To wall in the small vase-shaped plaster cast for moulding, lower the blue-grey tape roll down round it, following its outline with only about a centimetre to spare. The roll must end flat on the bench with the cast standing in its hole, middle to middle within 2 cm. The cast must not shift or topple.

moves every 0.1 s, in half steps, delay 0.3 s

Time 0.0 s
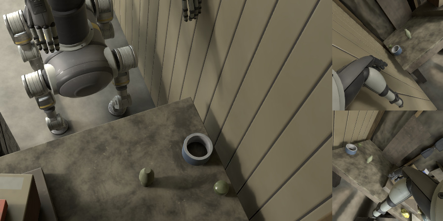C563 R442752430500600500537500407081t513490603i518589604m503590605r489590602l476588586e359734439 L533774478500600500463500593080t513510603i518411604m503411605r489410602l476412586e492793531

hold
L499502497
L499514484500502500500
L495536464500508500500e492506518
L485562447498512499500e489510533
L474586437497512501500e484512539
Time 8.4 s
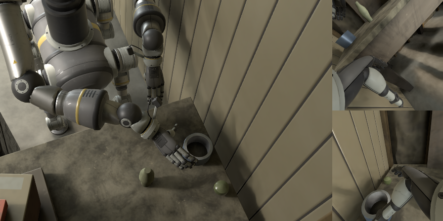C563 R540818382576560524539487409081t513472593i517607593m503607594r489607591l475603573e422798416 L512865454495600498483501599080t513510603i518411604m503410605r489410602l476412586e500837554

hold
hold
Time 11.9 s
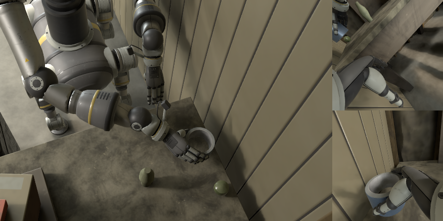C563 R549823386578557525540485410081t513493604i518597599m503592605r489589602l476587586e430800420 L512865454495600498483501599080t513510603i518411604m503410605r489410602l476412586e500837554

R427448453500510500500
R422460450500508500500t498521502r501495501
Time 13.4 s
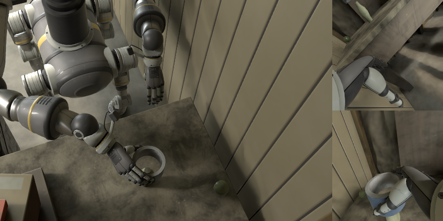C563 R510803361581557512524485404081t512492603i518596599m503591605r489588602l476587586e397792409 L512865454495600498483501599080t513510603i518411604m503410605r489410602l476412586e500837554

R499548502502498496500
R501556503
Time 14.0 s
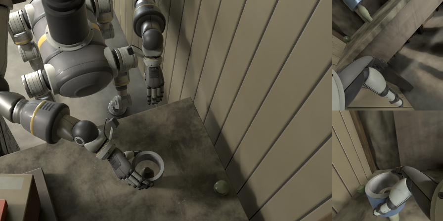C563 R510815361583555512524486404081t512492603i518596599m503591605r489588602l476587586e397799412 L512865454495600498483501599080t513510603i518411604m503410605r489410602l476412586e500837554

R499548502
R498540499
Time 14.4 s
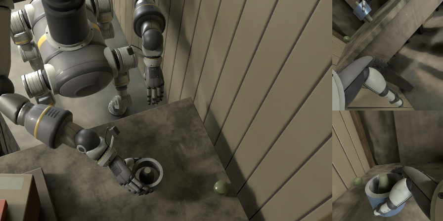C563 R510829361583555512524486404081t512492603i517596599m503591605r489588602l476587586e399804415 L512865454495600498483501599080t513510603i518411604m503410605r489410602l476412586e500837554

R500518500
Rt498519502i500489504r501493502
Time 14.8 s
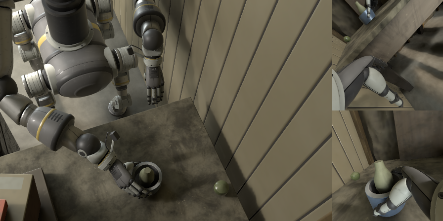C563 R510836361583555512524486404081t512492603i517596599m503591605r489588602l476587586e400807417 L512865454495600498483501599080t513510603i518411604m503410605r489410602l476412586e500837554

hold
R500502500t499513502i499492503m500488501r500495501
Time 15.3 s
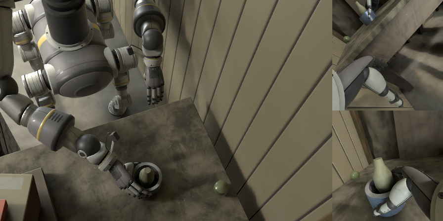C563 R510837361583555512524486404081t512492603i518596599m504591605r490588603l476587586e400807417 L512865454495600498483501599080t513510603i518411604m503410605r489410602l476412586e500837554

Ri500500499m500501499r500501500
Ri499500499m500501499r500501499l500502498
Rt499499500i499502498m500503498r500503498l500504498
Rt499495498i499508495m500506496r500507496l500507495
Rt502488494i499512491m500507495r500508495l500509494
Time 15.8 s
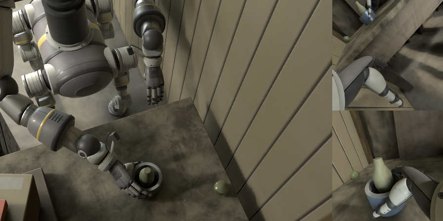C563 R510837361583555512524486404081t513488603i519598598m504593605r490590602l476587586e401807417 L512865454495600498483501599080t513510603i518411604m503410605r489410602l476412586e500837554

Rt502487493i500509494m499504497r500507496l500505496
Rt499494496i500503497
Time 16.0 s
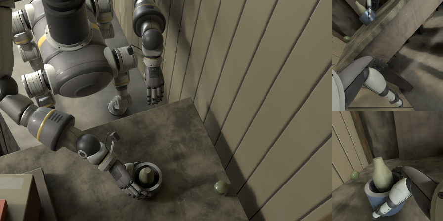C563 R510837361583555512524486404081t513488603i518600597m504595603r489591601l476590584e400807417 L512865454495600498483501599080t513510603i518411604m503410605r489410602l476412586e500837554

Rt499500499i500499501
Rt499503501i500497502l500501499
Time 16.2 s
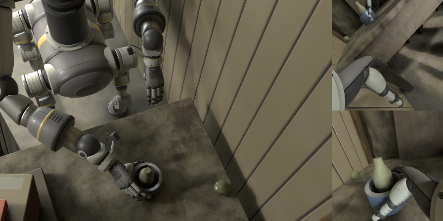C563 R510837361583555512524486404081t513481600i518607592m504600600r489597598l477594581e400807417 L512865454495600498483501599080t513510603i518411604m503410605r489410602l476412586e500837554

Ri500497503r500501500
Ri500497503
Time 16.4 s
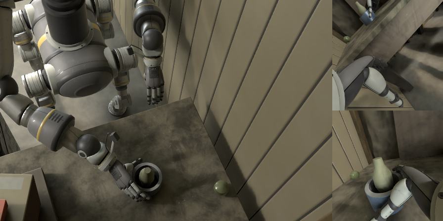C563 R510837361583555512524486404081t513477597i518609590m503600600r489599597l476596580e400807417 L512865454495600498483501599080t513510603i518411604m503410605r489410602l476412586e500837554

Ri500497502
Ri500497502
Ri500497502
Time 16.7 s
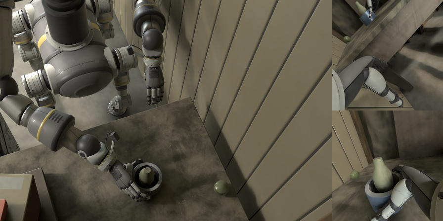C563 R510837361583555512524486404081t513479597i518607592m503600600r489600596l476596580e400807417 L512865454495600498483501599080t513510603i518411604m503410605r489410602l476412586e500837554

Rt500497498i500502499m500503497r500503497l500503497
R493492497t500495496m500504496r500504496l499505495
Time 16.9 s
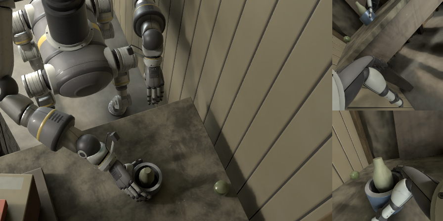C563 R510837361583555512524486404081t513479598i518604594m503600600r489600596l476596580e401807417 L512865454495600498483501599080t513510603i518411604m503410605r489410602l476412586e500837554

R483484494t500496497i500502499r500504497l500503497
R471474491i500499500l499503497
R463466489i500498502l499503497
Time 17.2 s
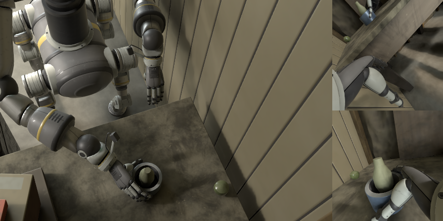C563 R510837361583555512524486404081t513478597i518604595m503601599r489601595l477596579e401807417 L512865454495600498483501599080t513510603i518411604m503410605r489410602l476412586e500837554

R452452489i500498501l499503497
R444444492
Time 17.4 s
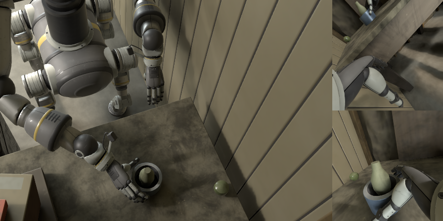C563 R507835360583555512524486404081t513475595i518606594m503604596r489604593l476598578e399806416 L512865454495600498483501599080t513510603i518411604m503410605r489410602l476412586e500837554

R439442498
R439442503
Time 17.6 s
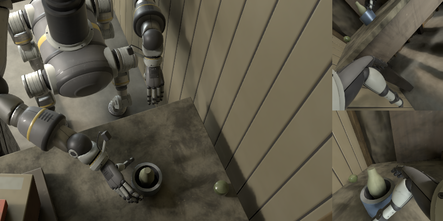C563 R503830359583555512524486404081t513475595i518604595m503604596r489605593l476599577e394804415 L512865454495600498483501599080t513510603i518411604m503410605r489410602l476412586e500837554

R446450506500500500500e439466498
R456458508
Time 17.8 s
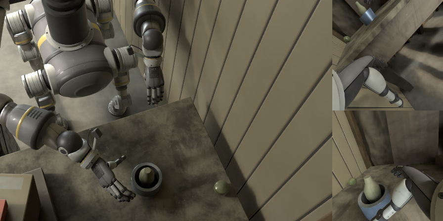C563 R496824358583555512524486404081t513475595i518603595m503604596r489605593l476600576e387800413 L512865454495600498483501599080t513510603i518411604m503410605r489410602l476412586e500837554

R466468506
R475476506
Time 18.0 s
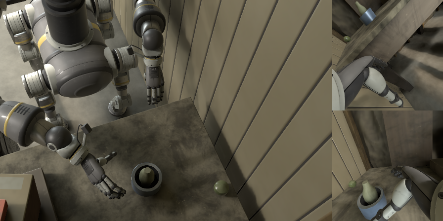C563 R490818359583555512523485404081t513475595i518603595m503604596r489605593l476600576e380797413 L512865454495600498483501599080t513510603i518411604m503410605r489410602l476412586e500837554

R487488505
hold
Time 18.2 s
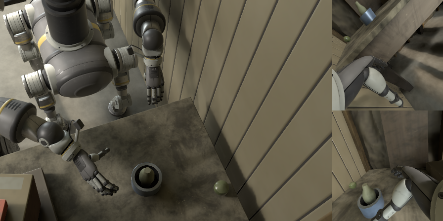C563 R485813360583555512523485404081t513475595i518603595m503604596r489605593l476600576e374794413 L512865454495600498483501599080t513510603i518411604m503410605r489410602l476412586e500837554

hold
hold
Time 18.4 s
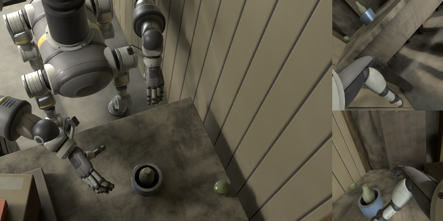C563 R483811360583555512523485404081t513475595i518603595m503604596r489605593l476600576e371792413 L512865454495600498483501599080t513510603i518411604m503410605r489410602l476412586e501837554

hold
hold
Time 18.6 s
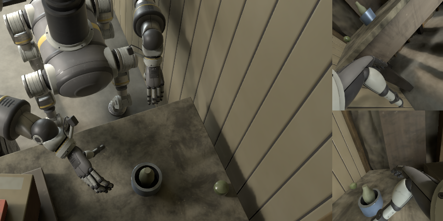C563 R482811360583555512523486404081t513475595i518603595m503604596r489605593l476600576e371792413 L512865454495600498483501599080t513510603i518411604m503410605r489410602l476412586e501837554

hold
hold
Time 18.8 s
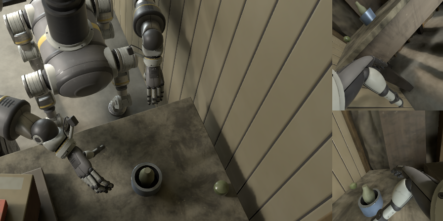C563 R482811360583555512524486404081t513475595i518603595m503604596r489605593l476600576e371792413 L512865454495600498483501599080t513510603i518411604m503410605r489410602l476412586e500837554

hold
hold
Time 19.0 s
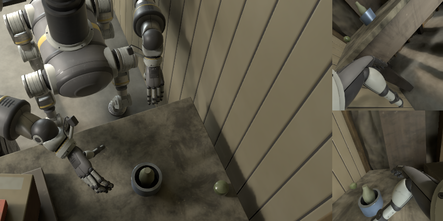C563 R483811360583555512524486404081t513475595i518603595m503604596r489605593l476600576e371792413 L512865454495600498483501599080t513510603i518411604m503410605r489410602l476412586e500837554

hold
hold
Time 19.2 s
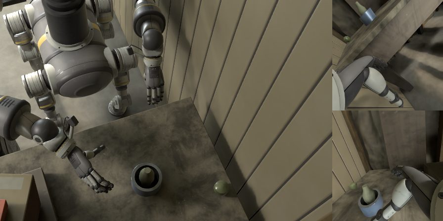C563 R483811360583555512524486404081t513475595i518603595m503604596r489605593l476600576e371792413 L512865454495600498483501599080t513510603i518411604m503410605r489410602l476412586e500837554

done
